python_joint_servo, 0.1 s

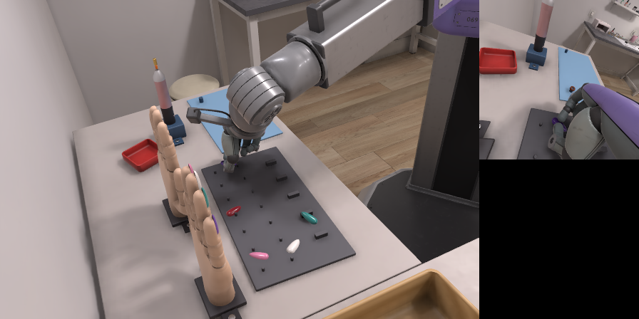R joints 22 80 206 -33 -90 134, 634 -358 813, 21 -17 -96, -84 -53 -9, 0, tips 18 37 104, 20 55 102, 7 33 77, -8 30 70, -17 30 62. Torso joints 630. Base. Camera 1126 35 1312, -64 -47 -61, -52 85 -11
arm.servo_j([0.383, 1.399, 0.206, -0.581, -1.569, 2.341])
arm.gripper.move(0.000)
arm.move_thumb(0.018, 0.037, 0.104)
arm.move_index(0.020, 0.055, 0.102)
arm.move_middle(0.007, 0.033, 0.077)
arm.move_ring(-0.008, 0.030, 0.070)
arm.move_little(-0.017, 0.030, 0.062)
torso.move(0.630)
base.move(0.000, 0.000, 0.000)

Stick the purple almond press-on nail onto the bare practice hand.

arm.servo_j([0.383, 1.400, 0.202, -0.589, -1.550, 2.324])
arm.move_thumb(0.018, 0.039, 0.103)
arm.move_index(0.020, 0.053, 0.101)
arm.move_middle(0.007, 0.033, 0.078)
arm.move_ring(-0.009, 0.030, 0.068)
arm.move_little(-0.016, 0.031, 0.063)
